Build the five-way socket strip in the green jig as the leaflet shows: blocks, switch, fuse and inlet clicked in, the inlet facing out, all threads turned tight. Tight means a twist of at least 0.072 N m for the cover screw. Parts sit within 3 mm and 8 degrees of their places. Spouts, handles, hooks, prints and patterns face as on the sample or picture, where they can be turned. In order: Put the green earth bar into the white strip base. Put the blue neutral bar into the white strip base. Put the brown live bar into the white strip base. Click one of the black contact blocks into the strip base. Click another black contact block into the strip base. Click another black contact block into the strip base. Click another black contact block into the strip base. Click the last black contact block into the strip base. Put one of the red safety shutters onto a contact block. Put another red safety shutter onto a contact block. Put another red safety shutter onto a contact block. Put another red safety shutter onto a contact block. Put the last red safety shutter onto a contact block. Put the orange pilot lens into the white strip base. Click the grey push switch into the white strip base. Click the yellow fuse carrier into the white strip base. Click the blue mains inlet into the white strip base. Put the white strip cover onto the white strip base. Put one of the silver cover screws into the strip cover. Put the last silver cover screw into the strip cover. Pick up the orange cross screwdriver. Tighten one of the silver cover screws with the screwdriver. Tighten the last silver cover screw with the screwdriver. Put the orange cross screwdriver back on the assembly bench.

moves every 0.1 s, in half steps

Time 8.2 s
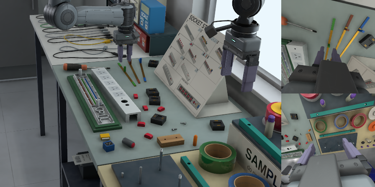C526 R569619517500600500534500406094e539497473 L492681698500600500594500533028e435614635

L503532500
L504540499
L503538500
L501528501
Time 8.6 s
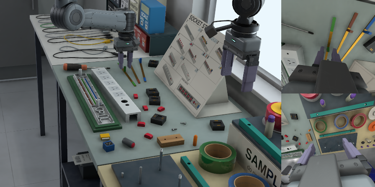C526 R569619517500600500534500406094e539497473 L493690698500600499595500533028e442613631

L500518500
L500508500
L500502500
L500500500500500500472
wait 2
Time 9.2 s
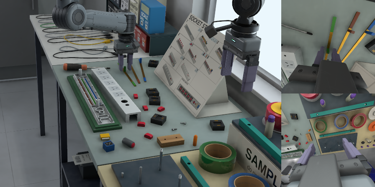C526 R569619517500600500534500406094e539497473 L493691698500600500595500533028e444613630

hold
hold
hold
hold
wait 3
